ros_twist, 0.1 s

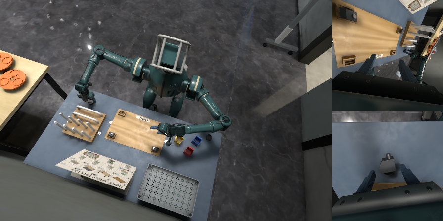R 297 -556 659, 0 1 -100, -21 98 1, 70. L 417 47 850, -1 -71 -70, 0 -70 71, 64. Base. Camera 763 111 1949, -42 -3 -91, -30 95 10

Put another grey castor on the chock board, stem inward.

right_twist: {linear: {x: 0.001, y: 0.000, z: -0.068}, angular: {x: 0.00, y: 0.00, z: 0.00}}
right_gripper: {position: 0.070}
left_twist: {linear: {x: 0.000, y: 0.000, z: 0.000}, angular: {x: 0.00, y: 0.00, z: 0.00}}
left_gripper: {position: 0.064}
cmd_vel: {linear: {x: 0.000, y: 0.000}, angular: {z: 0.00}}
